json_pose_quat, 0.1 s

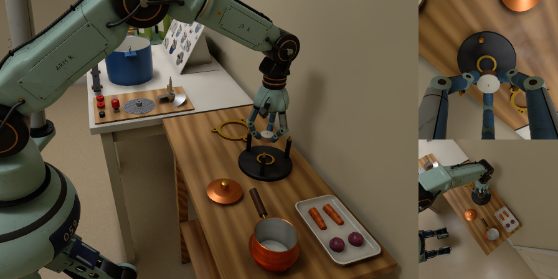R 533 257 108, 0 0 -100, -68 73 0, 33, tips 0 -24 146, 21 12 146, -21 13 146. Camera 438 -534 626, -7 82 -57, 100 9 1
{"arm": {"position": [0.533, 0.257, 0.108], "rotation": [0.002, 0.367, -0.930, 0.001], "gripper": 0.033, "thumb": [0.000, -0.024, 0.146], "index": [0.021, 0.012, 0.146], "middle": [-0.021, 0.013, 0.146]}}

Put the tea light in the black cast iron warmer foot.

{"arm": {"position": [0.537, 0.258, 0.109], "rotation": [0.002, 0.376, -0.927, 0.001], "gripper": 0.018, "thumb": [0.000, -0.016, 0.143], "index": [0.010, 0.006, 0.141], "middle": [-0.010, 0.007, 0.141]}}
